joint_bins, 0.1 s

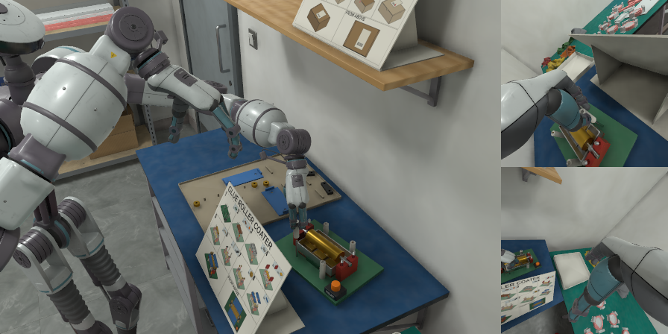R joints 105 38 -60 109 70 -106 61, 637 -106 645, 0 0 -100, 100 0 0, 119, tips 21 -14 152, 30 130 154, 6 130 155. L joints 64 50 -60 88 88 -59 -34, 723 236 170, 0 -1 -100, -49 87 -1, 8, tips 21 -42 153, 30 -71 155, 6 -71 154. Torso joints 560. Base. Camera 1058 -808 1118, -34 76 -56, 92 38 -6

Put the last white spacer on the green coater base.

128 128 128 128 128 128 128 255 128 128 128 128 128 128 128 128 128 127 128 128 128 128 129 128 0 128 128 128 128 128 128 128 128 128 128 128 128 128
